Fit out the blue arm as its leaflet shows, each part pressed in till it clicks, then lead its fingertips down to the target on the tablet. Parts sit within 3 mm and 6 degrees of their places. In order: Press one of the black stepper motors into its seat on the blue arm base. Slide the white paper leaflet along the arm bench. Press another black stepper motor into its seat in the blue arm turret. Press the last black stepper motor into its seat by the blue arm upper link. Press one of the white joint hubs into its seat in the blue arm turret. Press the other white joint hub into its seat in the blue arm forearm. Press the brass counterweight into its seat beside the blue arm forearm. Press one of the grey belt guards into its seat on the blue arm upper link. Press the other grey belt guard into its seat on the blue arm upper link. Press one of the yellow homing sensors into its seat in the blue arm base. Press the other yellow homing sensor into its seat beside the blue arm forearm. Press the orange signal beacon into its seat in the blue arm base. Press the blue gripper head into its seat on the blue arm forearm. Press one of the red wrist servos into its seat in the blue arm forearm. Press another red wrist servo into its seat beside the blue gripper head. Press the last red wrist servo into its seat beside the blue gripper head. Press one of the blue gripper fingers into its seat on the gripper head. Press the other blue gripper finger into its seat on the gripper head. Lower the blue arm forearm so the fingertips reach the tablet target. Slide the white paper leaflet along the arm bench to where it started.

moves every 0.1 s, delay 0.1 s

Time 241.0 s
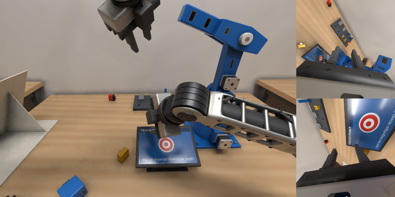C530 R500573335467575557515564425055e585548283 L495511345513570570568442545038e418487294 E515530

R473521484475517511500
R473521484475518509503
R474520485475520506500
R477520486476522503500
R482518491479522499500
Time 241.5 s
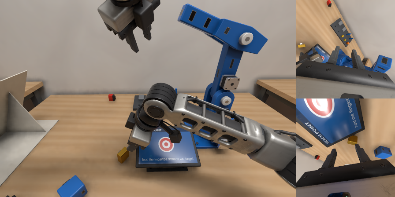C530 R485584327466589530476523406058e569555287 L495511345513570570568442545038e418487294 E515530

R487515497483520497500
R493511501489516496500
R498509503494511496500
R500505503498506498500
hold
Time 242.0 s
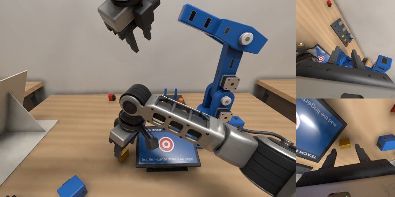C530 R479592325478596514446500416058e555556288 L495511345513570570568442545038e418487294 E515530

hold
R499507501
R498515502
R497523503
R496526503501500499500
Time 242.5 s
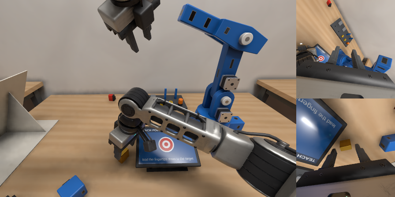C530 R479595326478597514444500417058e555557288 L495511345513570570568442545038e418487294 E515530

R496524503
R497519502500500500500
R499510501
hold
hold
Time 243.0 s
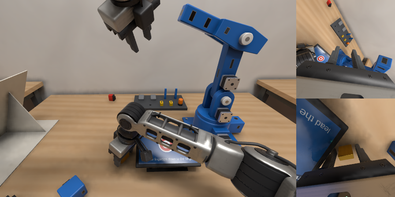C530 R477606327479597515445500417057e552561286 L495511345513570570568442545038e418487294 E515530

R501501500500500500470
hold
hold
hold
R500499500
R500497500
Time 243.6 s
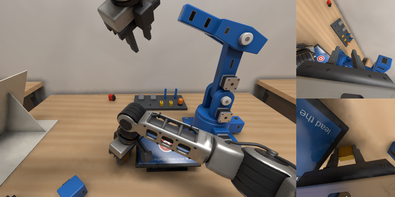C530 R477606327479597515445501417040e552562286 L495511345513570570568442545038e418487294 E515530

R500493500
R500490500
R499489500
R499492500
hold
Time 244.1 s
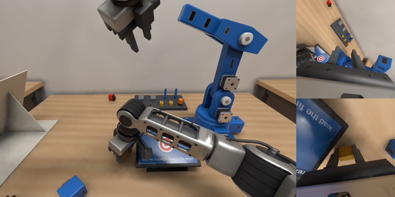C530 R477603327479597515445501417040e552560286 L495511345513570570568442545038e418487294 E515530

hold
hold
R501490500
R502479499500500501500
R507465497499500503500
R513457494499499504500e518484504
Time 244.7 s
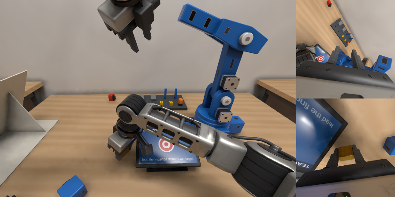C530 R478598327478597515445500417040e553558287 L495511345513570570568442545038e418487294 E515530

R521451492502498507500e532485502
R529450490506497510500
R538453491511497512500
R544456494514497511500
R549461497517498510500
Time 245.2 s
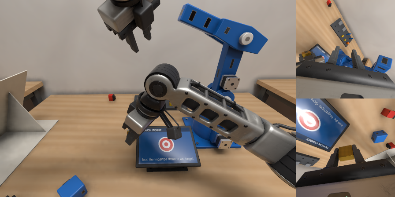C530 R490574323464591521448500415040e571553286 L495511345513570570568442545038e418487294 E515530

R552465500519500509500 L501500500
R555468504522501508500 L509504503500501498500
R556470507523502505500 L520508507499503495497
R558472510524503503500 L536515511499507488500
R558473512524504501500 L549519515499512481493
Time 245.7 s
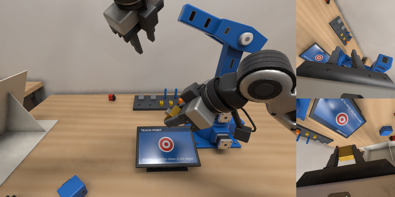C530 R518555324452571551447523419040e600556271 L499513347517570570567440544035e420488296 E515530

R559474515524505499500 L558521518500516475500
R559475516525505497500 L563520519502518471492e506533525
R560476518525506495500 L565519519504518469500e510536525
R560477520524507494500 L565516518505519469494
R559477523523507493500 L561513517507518472500
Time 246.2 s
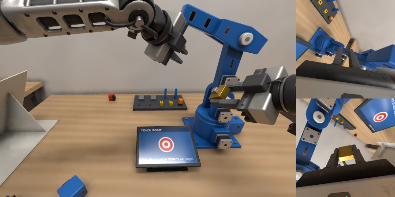C530 R550542332459542581442557441040e618558247 L529523356562550560544414527020e425503308 E515530

R557477525523506492500 L554509515508516477500
R555477527522505492500 L542506510507511485500
R553478530520505491500 L528503507505506492500
R549478534517503490500 L514501503503503496500
R542479537514501490500
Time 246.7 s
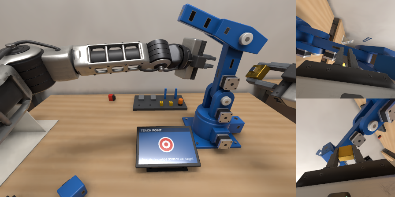C530 R580530346472511595448582476040e622558235 L555528363587519545517402509014e437521317 E515530

R531481534512500491500 L500500500
R519484529510501492500
R508486524508500494500
R499487519506500495500
R492488513505500496500
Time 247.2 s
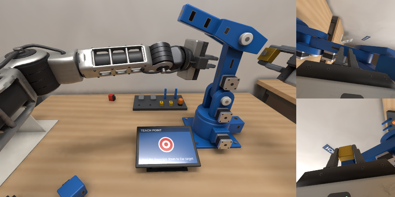C530 R595521362473495596462593494040e620554245 L556528363588517544515401508014e438522317 E515530

R487491508503500498500
R490494503
hold
hold
R500500500
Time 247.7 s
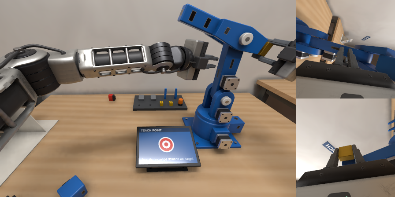C530 R591517366473491596466594499040e618554250 L556528363588517544515402508014e438522317 E515530

hold
R498499501500500499500 L502499501
R495499501500501499500 L503499501
R494498500 L504500500
R494497500500501500500 L503500500
R494497500 L503500500
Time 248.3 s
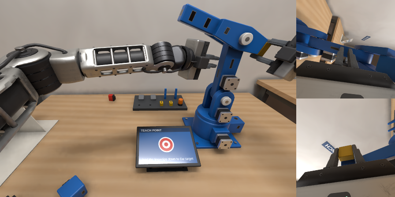C530 R590517367474492596467594499040e617554251 L557528363588517544515401508014e440522317 E515530

R494497499 L503500500
R495498499 L504500500
R495497500
R495498500
hold
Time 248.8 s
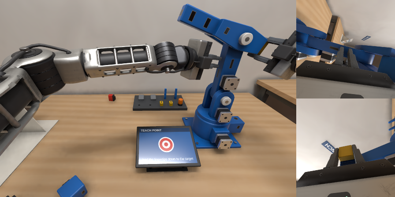C530 R587516366475492596467594499040e616555252 L559528363588517544515402508014e441522318 E515530

hold
L504500499
L508500499
R496498500 L509500499
R493497500 L510500500
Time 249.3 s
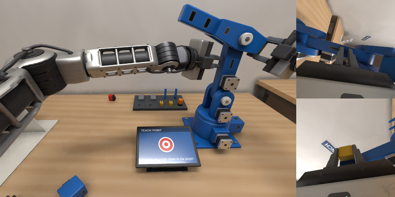C530 R587516366475492596467594499040e616555252 L560528363588517545515402508013e442522318 E515530

R490496500
R488496500
R491497500
R495498500
R496498500
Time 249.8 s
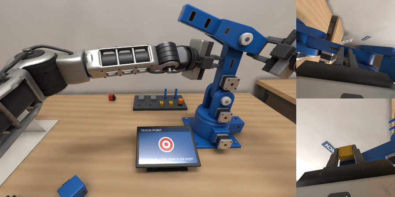C530 R586516366476493597467594499040e616556253 L560528363588517545515401508013e442523318 E515530

hold
hold
R499499500
R501500500
R502501500
hold
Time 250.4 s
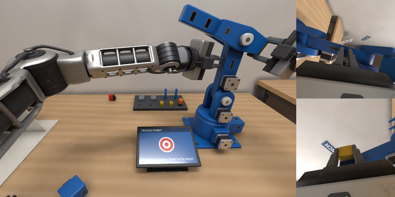C530 R587516366475492597467594499040e617555252 L560528363588517545515401508013e443523318 E515530

R502501500501499499500
hold
hold
R502501500501500499510 L506500500
R502501500501500499508 L503500499
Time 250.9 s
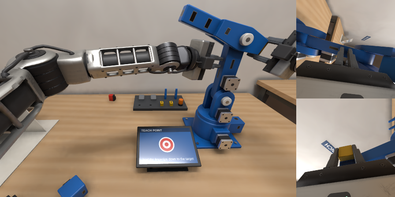C530 R587516367475492596467594499040e617555252 L560528363588517545515401508013e443523318 E515530

R502502500 L499500499
L497500499
L497499499
hold
L499500500
